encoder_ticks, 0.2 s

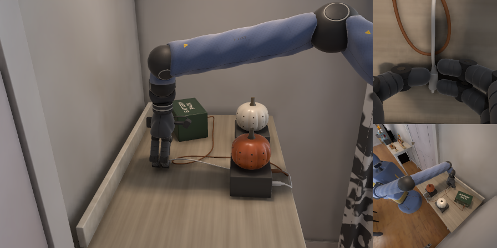R joints 118 -4 -118 68 -69 35 20, 877 184 5, 4 4 -100, -80 60 -1, 7, tips 0 -17 159, 15 12 160, -15 13 161. Torso joints 338. Base. Camera -25 560 586, 81 -42 -42, -47 -88 -4
3386,2003,707,2820,1261,2444,2271,7,0,-17,159,15,12,160,-15,13,161,338,0,0,2048

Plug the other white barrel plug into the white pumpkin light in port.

3386,2003,707,2820,1261,2444,2271,0,0,-13,159,15,7,160,-15,7,161,338,0,0,2048
